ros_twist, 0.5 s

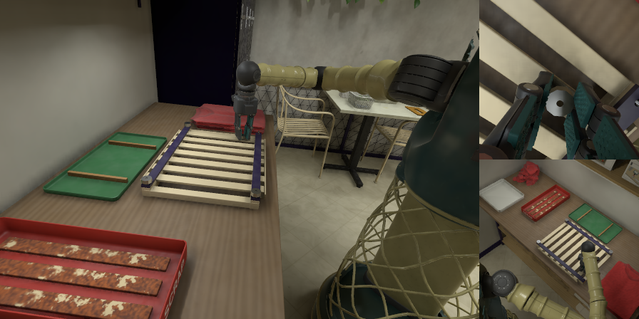R 301 -687 57, -1 0 -100, -89 45 0, 25. Base. Camera 971 -38 457, -62 -61 -49, -73 68 8

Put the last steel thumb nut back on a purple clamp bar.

twist: {linear: {x: 0.000, y: -0.001, z: 0.013}, angular: {x: 0.00, y: 0.00, z: 0.00}}
gripper: {position: 0.017}
cmd_vel: {linear: {x: 0.000, y: 0.000}, angular: {z: 0.000}}
